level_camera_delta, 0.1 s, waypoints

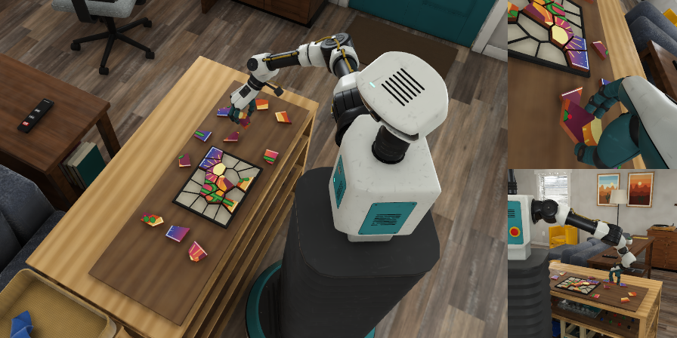R -19 1346 1095, -4 100 -2, -82 -5 -57, 40, tips 15 18 124, 23 73 125, 6 73 125, -10 43 56, -22 42 51. Base. Camera 1428, 1 84 54, 100 -2 0

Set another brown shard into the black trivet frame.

R487500419498493505486t501510498i499494499m500494498r500500500l501498502 B500499500
